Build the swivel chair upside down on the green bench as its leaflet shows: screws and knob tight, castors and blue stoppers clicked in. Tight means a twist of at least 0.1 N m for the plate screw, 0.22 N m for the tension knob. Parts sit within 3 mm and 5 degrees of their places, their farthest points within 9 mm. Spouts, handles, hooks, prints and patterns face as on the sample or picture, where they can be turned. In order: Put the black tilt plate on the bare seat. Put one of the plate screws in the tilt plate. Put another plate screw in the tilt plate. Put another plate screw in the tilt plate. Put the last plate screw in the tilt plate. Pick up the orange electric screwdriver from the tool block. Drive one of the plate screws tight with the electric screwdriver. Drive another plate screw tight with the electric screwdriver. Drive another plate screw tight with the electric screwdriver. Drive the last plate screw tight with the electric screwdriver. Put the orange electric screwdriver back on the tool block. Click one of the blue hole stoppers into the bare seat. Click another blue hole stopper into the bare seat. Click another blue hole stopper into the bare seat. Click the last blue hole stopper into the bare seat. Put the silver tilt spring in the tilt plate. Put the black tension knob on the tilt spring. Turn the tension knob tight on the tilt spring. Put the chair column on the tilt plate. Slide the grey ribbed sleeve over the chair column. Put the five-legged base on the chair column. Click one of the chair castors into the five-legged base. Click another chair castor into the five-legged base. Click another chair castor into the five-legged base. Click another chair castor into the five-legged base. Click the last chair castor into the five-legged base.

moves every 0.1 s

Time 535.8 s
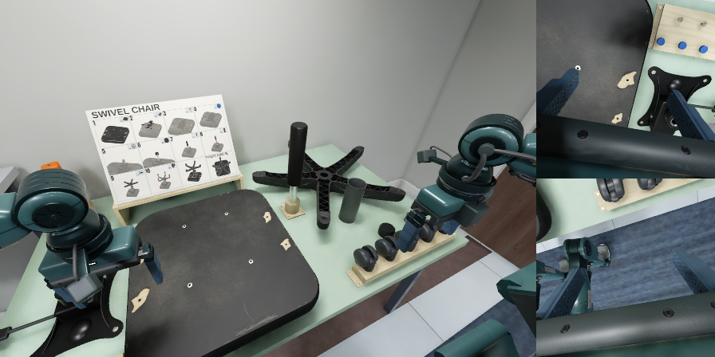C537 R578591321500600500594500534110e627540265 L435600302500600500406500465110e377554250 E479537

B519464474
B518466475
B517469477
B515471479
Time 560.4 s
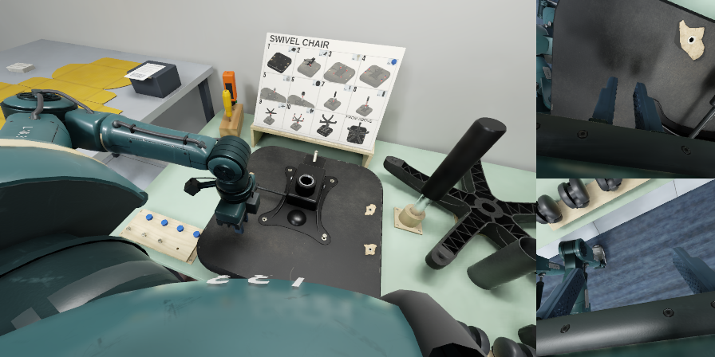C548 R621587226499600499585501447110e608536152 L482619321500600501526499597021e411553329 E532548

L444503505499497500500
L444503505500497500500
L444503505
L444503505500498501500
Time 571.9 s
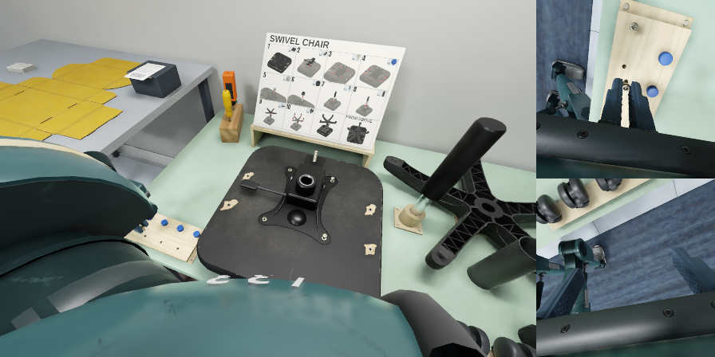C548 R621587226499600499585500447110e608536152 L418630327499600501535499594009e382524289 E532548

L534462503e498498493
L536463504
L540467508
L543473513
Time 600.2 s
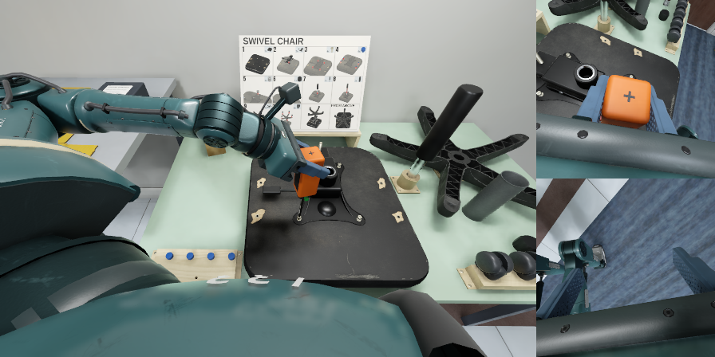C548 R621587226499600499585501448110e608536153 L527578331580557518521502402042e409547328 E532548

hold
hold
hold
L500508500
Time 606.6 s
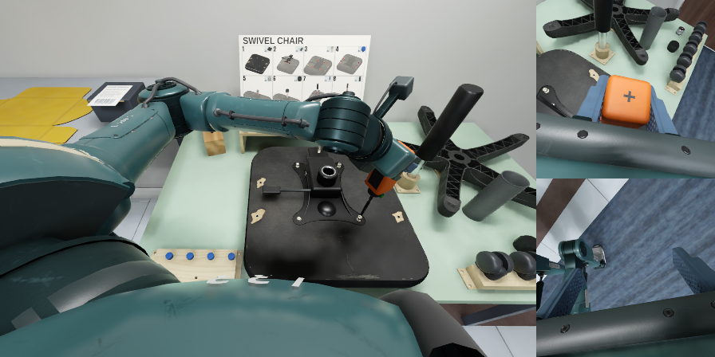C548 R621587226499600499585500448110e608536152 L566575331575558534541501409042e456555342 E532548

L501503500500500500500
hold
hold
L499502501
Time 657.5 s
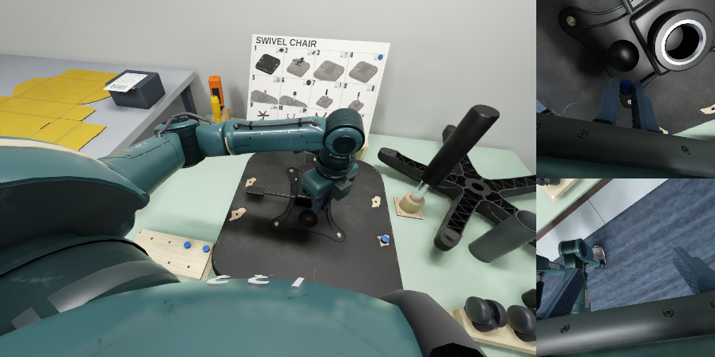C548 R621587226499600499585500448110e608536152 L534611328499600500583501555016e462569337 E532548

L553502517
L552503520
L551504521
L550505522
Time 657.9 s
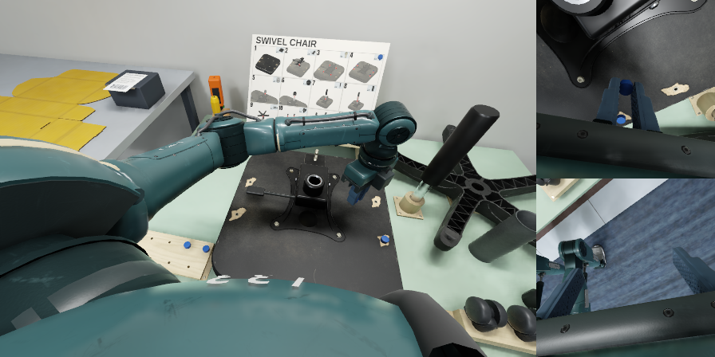C548 R621587226499600499585500448110e608536152 L557612335499600499583501555016e483566333 E532548

L547506521
L542506519
L530510514
L516515509
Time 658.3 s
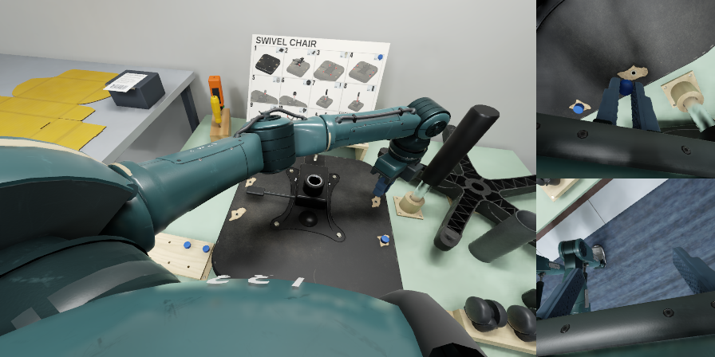C548 R621587226499600499585500448110e608536152 L574615342499600499583501555016e502560323 E532548

L506513505
hold
hold
hold
hold
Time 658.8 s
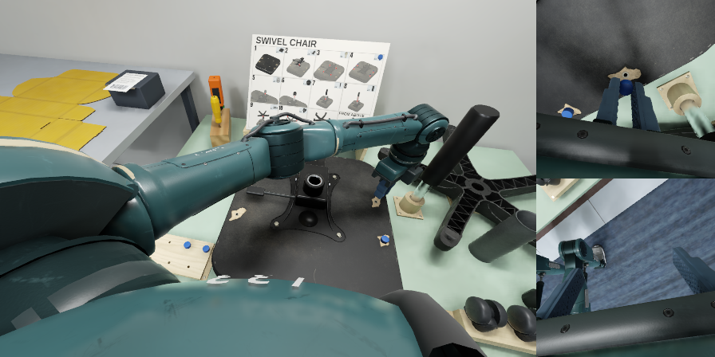C548 R621587226499600499585500448110e608536152 L576618343500600500584500555016e505560321 E532548

L500509500
L500517500
L500516500
L500510501
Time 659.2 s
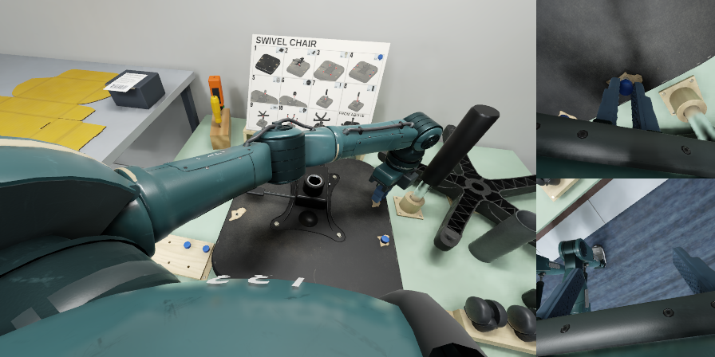C548 R621587226499600499585500447110e608536152 L576623344500600500583501555016e505562320 E532548

L500507500
L500507500
L500507500
L500507500
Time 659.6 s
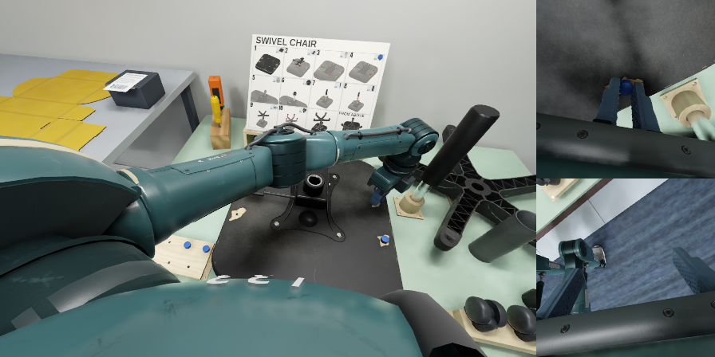C548 R621587226499600499585500447110e608536152 L576626344500600500584500555016e506563319 E532548

L500509500
L500511500
L499514500
L499516500
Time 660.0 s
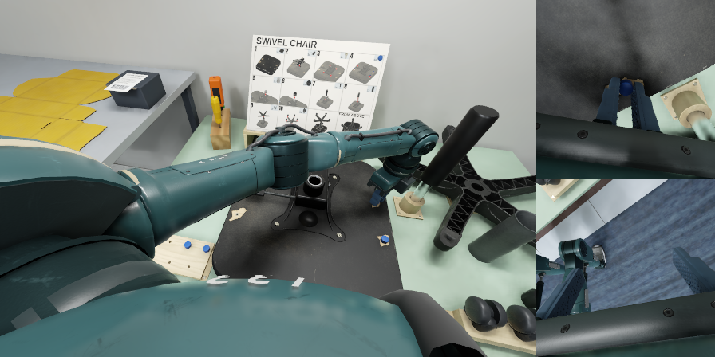C548 R621587226499600499585500448110e609536153 L576626344500600500584500555016e507563319 E532548

L500516501
hold
hold
L500512501
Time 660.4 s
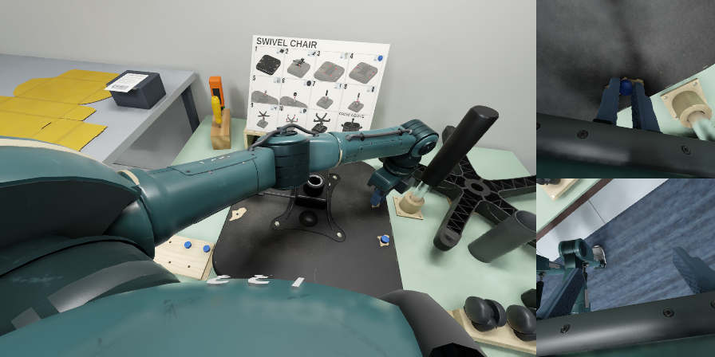C548 R621587226499600500585500448110e609536153 L576626344499600500584501555016e507563318 E532548

L500508501
L500504501
L500501501500500500514
L500500501
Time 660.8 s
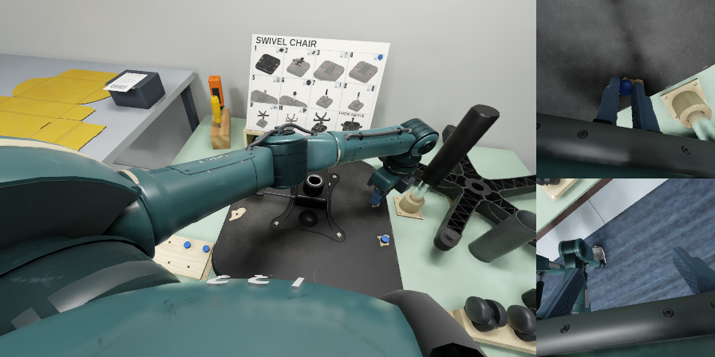C548 R621587226499600499585500447110e608536152 L576626344499600500584501555016e506563318 E532548

hold
hold
L500498500
L500488500
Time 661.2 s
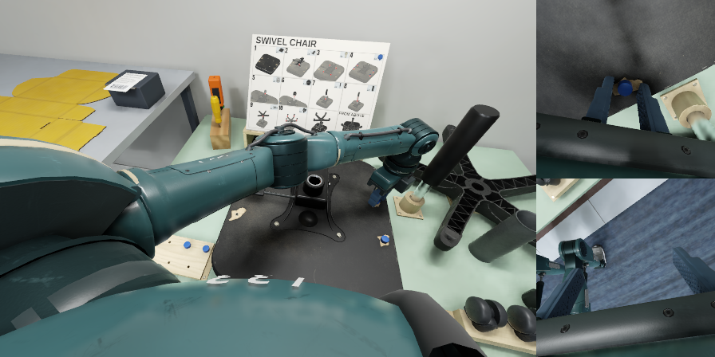C548 R621587226499600499585500447110e608536152 L576626344499600500584501555030e506563318 E532548

L498476499
L487471494e477495522
L474474489
L462482485
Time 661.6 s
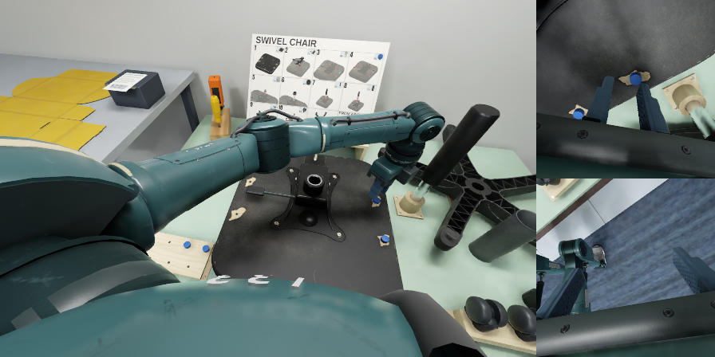C548 R621587226499600499585501448110e608536152 L570615341499600500584500555030e497561327 E532548

L455491480
L450496478
L449496479
L449497480
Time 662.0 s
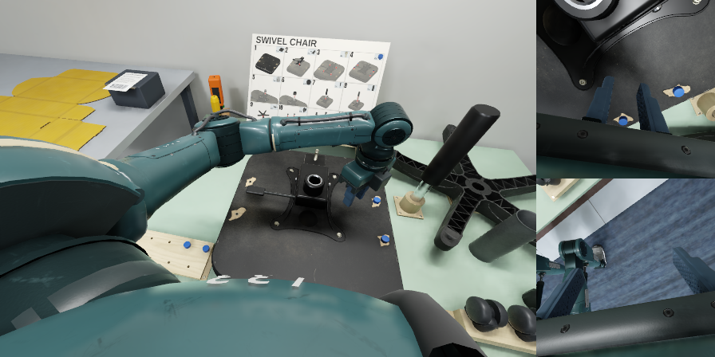C548 R621587226499600499585501448110e608536152 L550611333500600501584500555030e476567335 E532548

L449498482
L448500485
L446501488
L445502491
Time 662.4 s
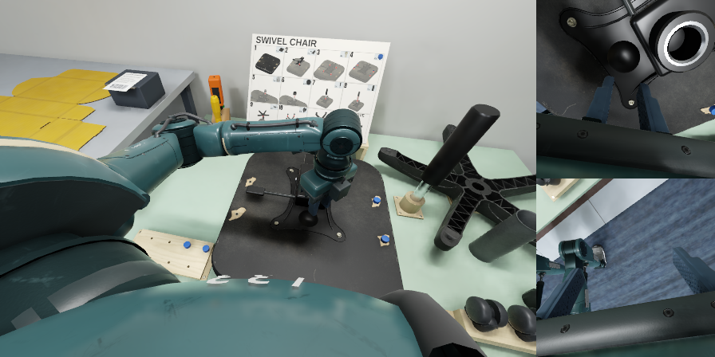C548 R621587226499600499585501448110e608536152 L528610327500600501584500555030e455570337 E532548

L446503494
L446505497e443490494
L446506500e442486490
L446507503
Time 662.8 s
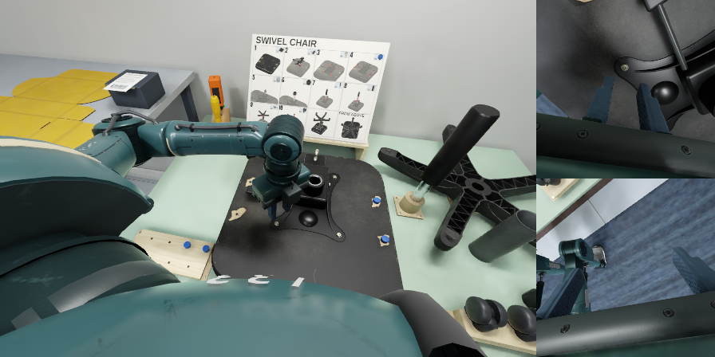C548 R621587226499600499585501448110e608536152 L504612325500600501584500555030e430566334 E532548

L447508505
L447508506
L446508507
L447510505
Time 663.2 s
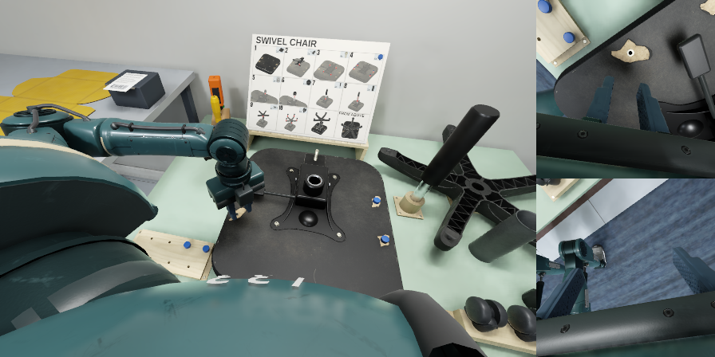C548 R621587226499600499585501448110e608536152 L481616328499600500584500555030e406556324 E532548

L449514502
L451520497
L454525491
L459529487
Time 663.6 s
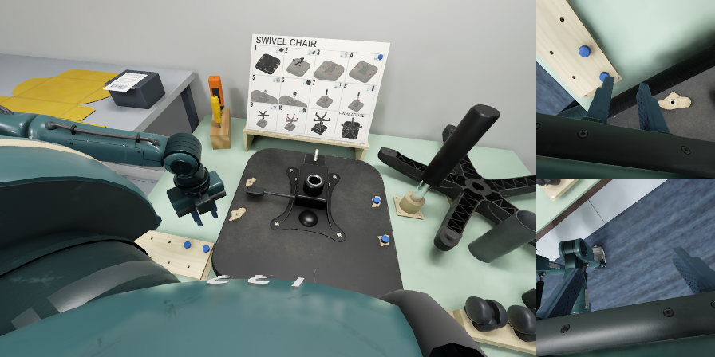C548 R621587226499600499585501447110e608536152 L459624327499600500584500555030e392542312 E532548

L463532485
L471531486
L482527489
L491523492
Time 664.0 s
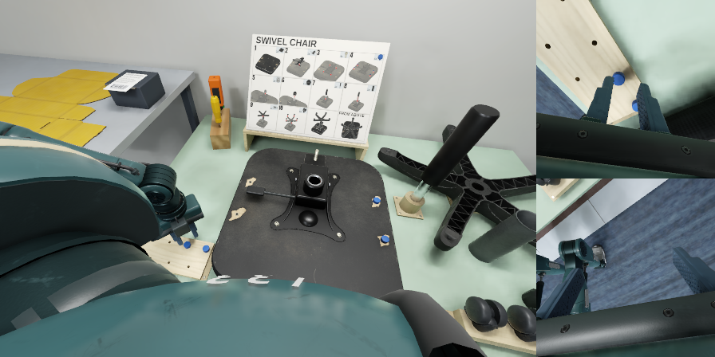C548 R621587226499600499585500447110e608536152 L447637321499600501584500555030e389537308 E532548

L497518494
L500511497
hold
hold
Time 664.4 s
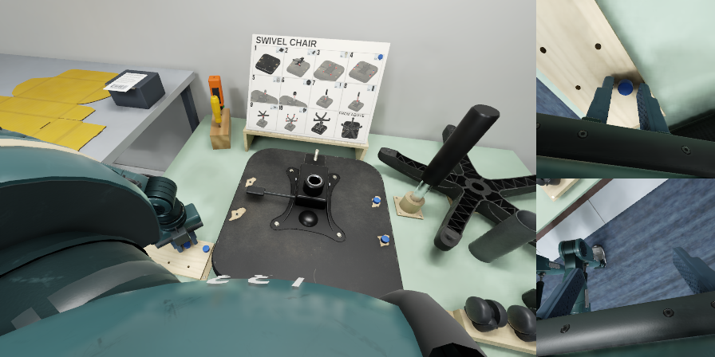C548 R621587226499600499585500448110e608536152 L446643320499600501584501555030e390540309 E532548

hold
hold
L499500500500500500470
hold
hold
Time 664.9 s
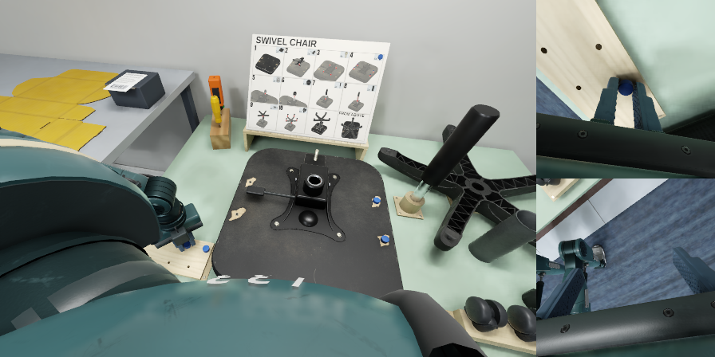C548 R621587226499600499585500448110e608536152 L446642320499600501584501555017e390540309 E532548

hold
L500499500
L500492500
L502484502
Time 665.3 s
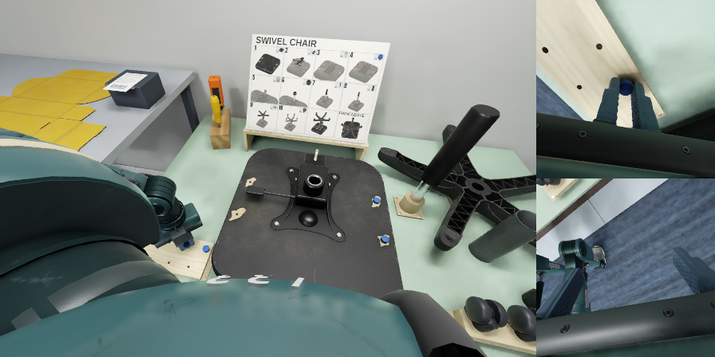C548 R621587226499600499585500448110e608536152 L446641319499600500584501555016e389539308 E532548

L511476507
L522470513
L529466517
L533463519
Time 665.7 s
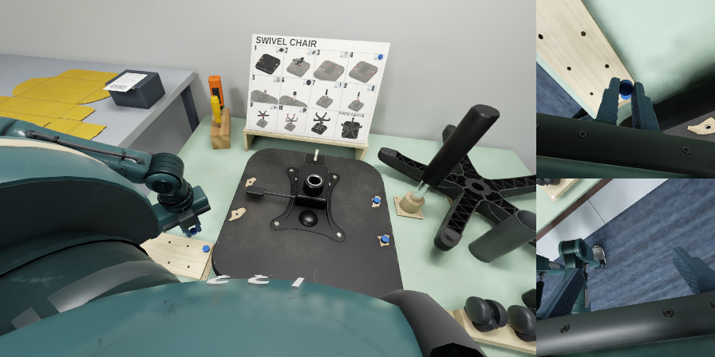C548 R621587226499600499585500448110e608536152 L454629324499600501584501555016e390539309 E532548

L536465519
L539470517
L544480515
L544490512e533530529
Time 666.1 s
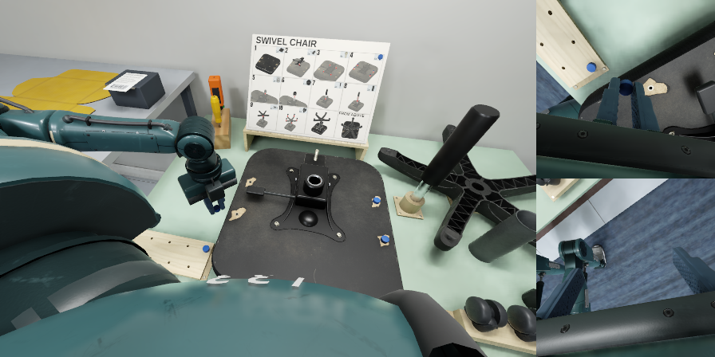C548 R621587226499600499585500448110e608536152 L471616332499600500584501555016e399550318 E532548

L531502508
L515510504
L504510501
hold
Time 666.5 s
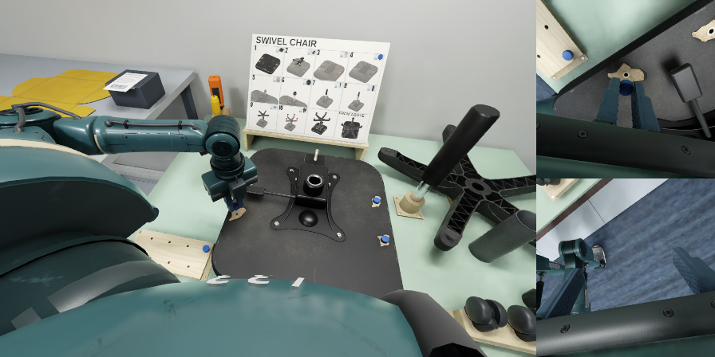C548 R621587226499600499585500448110e608536152 L480618334499600500584501555016e406556324 E532548

hold
hold
hold
L500509500
L500516500
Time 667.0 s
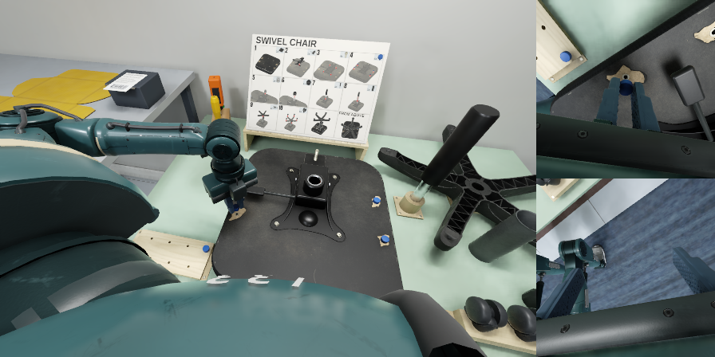C548 R621587226499600499585500448110e608536152 L480621334499600500584501555016e406557324 E532548

L500515500
L501510500
L500507500
L500507500
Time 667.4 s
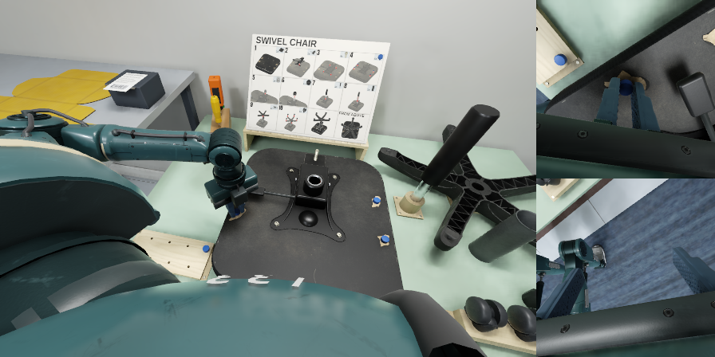C548 R621587226499600499585500448110e608536152 L480625334499600500584501555016e407559324 E532548

L500508500
L500507500
L500509500
L500512500
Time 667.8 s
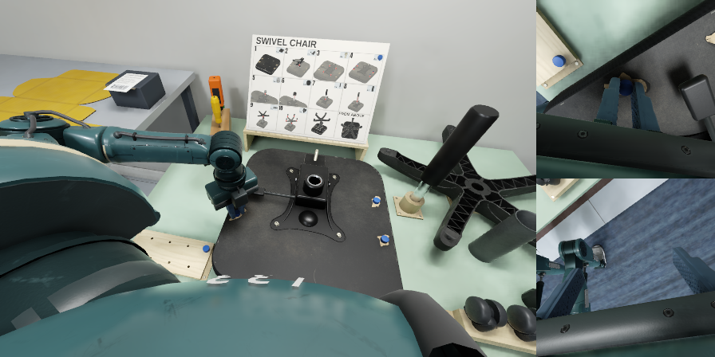C548 R621587226499600499585501448110e608536153 L480626334499600501584501555016e407559324 E532548

L500514500
L500516500
hold
hold
L500512500
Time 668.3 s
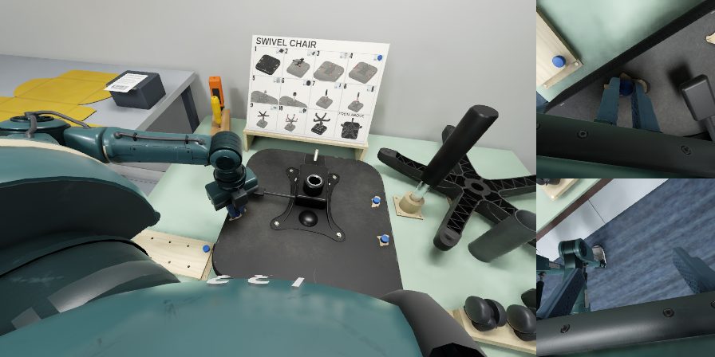C548 R621587226499600500585501448110e608536153 L480626334499600501584500555016e407559324 E532548

L500508500
L501504500
L501501500500499499514
L501500500
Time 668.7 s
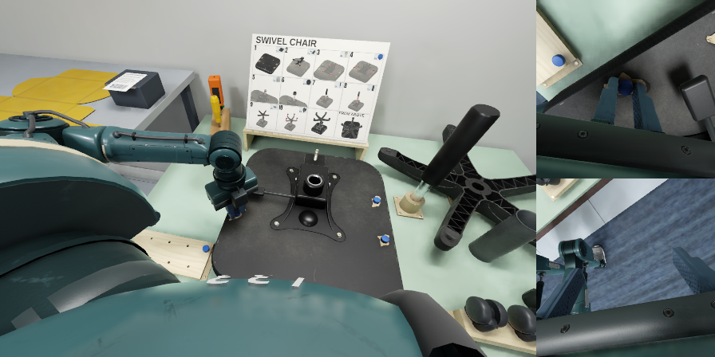C548 R621587226499600499585500447110e608536152 L480626334499600501583500555024e407559323 E532548

L500500500
hold
L500498500
L500488500
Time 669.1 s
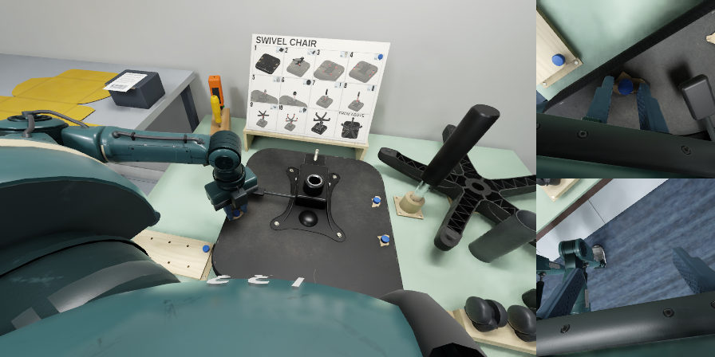C548 R621587226499600499585500447110e608536152 L480625334500600501583500555030e407559323 E532548

L497477500
L484477496
L471484491
L465500487500495500500
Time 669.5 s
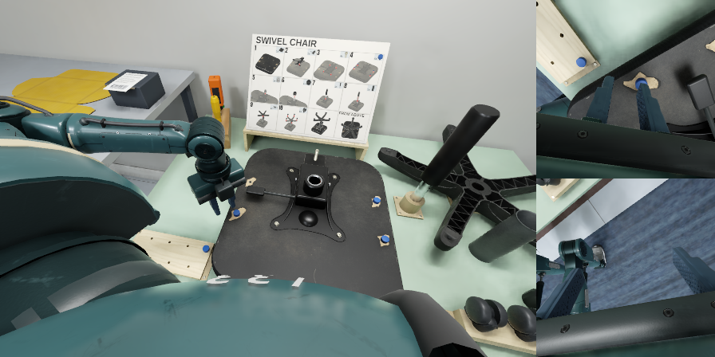C548 R621587226499600499585500448110e608536152 L471617331500600501583499556030e400551320 E532548

L467514485500490500500
L476521485499486500500
L486521486499483500500
L491520487500482500500
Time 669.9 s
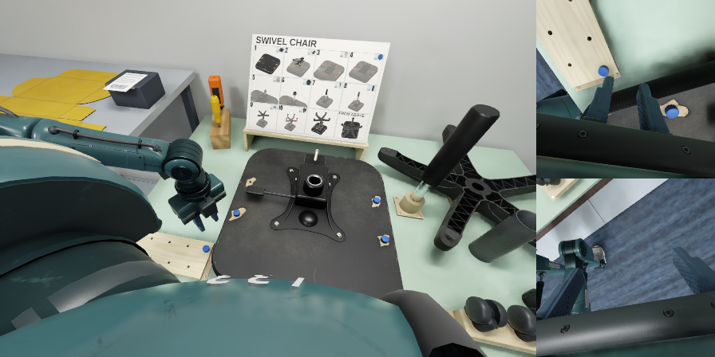C548 R621587226499600499585500448110e608536152 L462626325500600500568500573030e393545313 E532548

L492519488500482500500
L493520488500482500500
L493520488500483500500
L496521488500487500500
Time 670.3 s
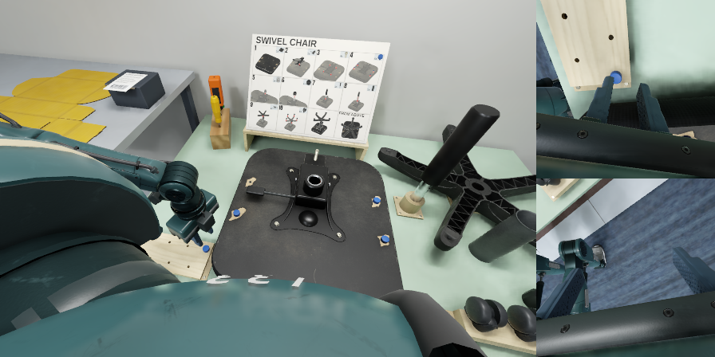C548 R621587226499600499585500448110e608536152 L459634320500600501547500588030e392545312 E532548

L498523489500492500500
L501521492500496500500
L502516495
L501509497
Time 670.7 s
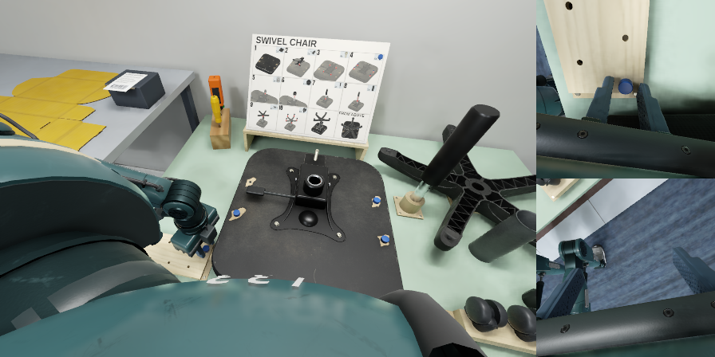C548 R621587226499600499585500448110e608536152 L459642317500600501542500591030e394550313 E532548

hold
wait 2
L500500501
L500500501500500500470
L500500501
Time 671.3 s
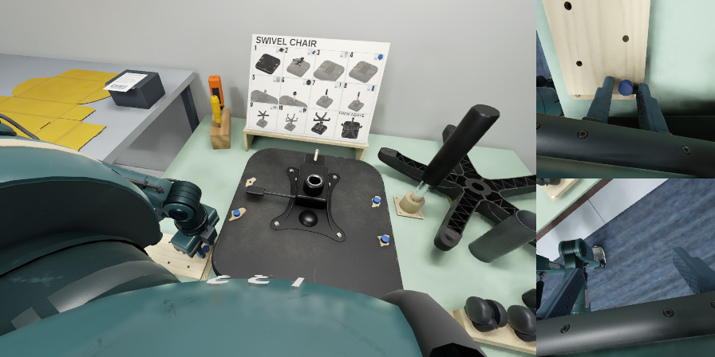C548 R621587226499600499585500448110e608536152 L459643317500600501542499591024e394551313 E532548

hold
hold
L500498500
L500492500
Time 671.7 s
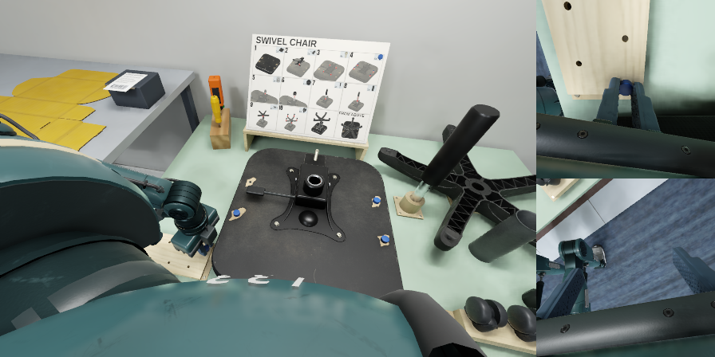C548 R621587226499600499585500448110e608536152 L459642317500600501542499591016e394550313 E532548

L501484502500501500500
L504475509500504500500
L506468518500508500500
L510465525500511500500
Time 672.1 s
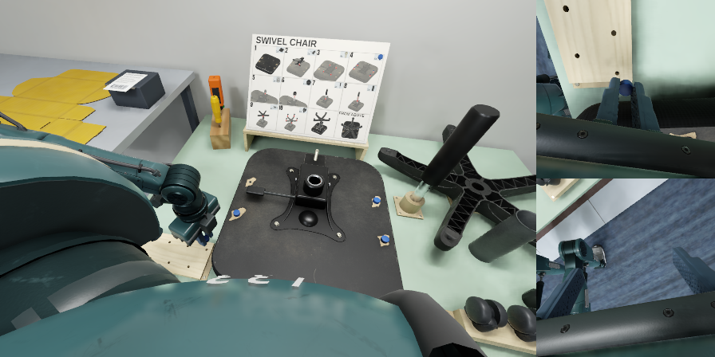C548 R621587226499600499585500448110e608536152 L461632321500600501548499588016e393546313 E532548

L513465529500512500500
L517469533500513500500
L521474536500513500500
L525482539500513500500e522517521
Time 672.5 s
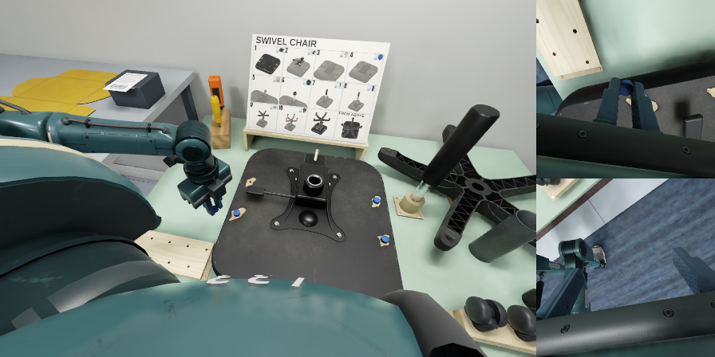C548 R621587226499600499585500448110e608536152 L468618335500600500564500577016e397548317 E532548

L527489540500513501500
L528493540500513500500
L528496540500512500500
L527498538501511500500
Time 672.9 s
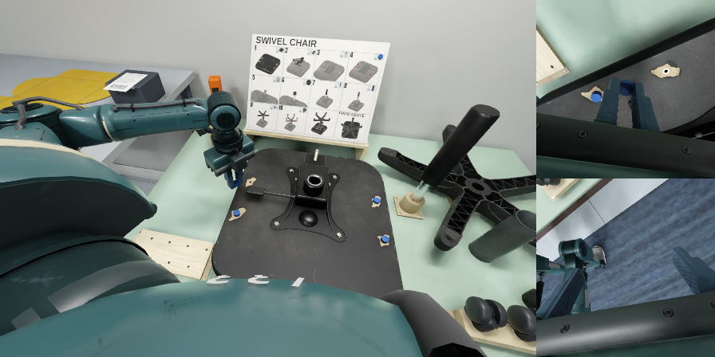C548 R621587226499600499585500448110e608536152 L480614352500600499577501563016e410556327 E532548

L525502534501510500500
L516508522501506500500
L507512510501503500500
L501509503
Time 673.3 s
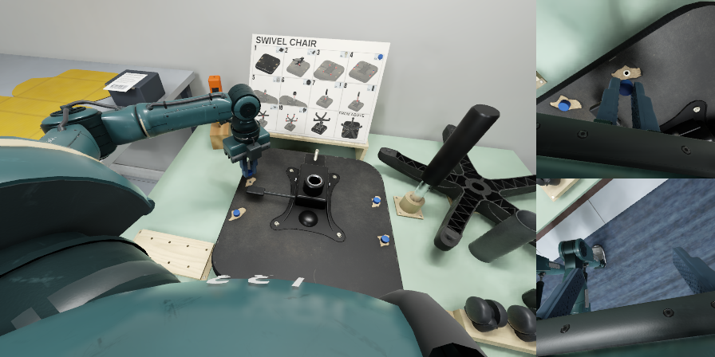C548 R621587226499600499585500448110e608536152 L487617362499600500583501555016e419561331 E532548

hold
hold
hold
hold
L500508499
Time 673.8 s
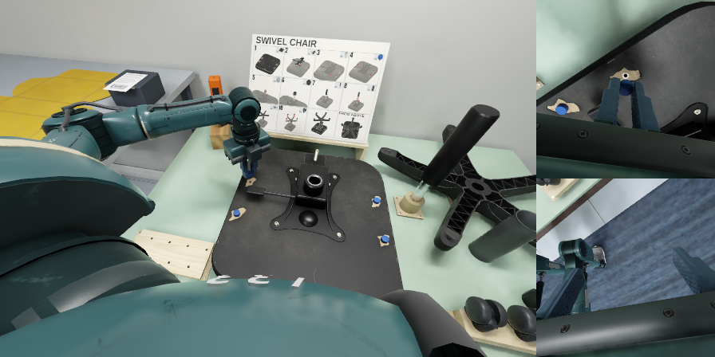C548 R621587226499600499585500448110e608536152 L487618362499600500584500555016e419561331 E532548

L500516499
L500515500
L500510501
L500507500
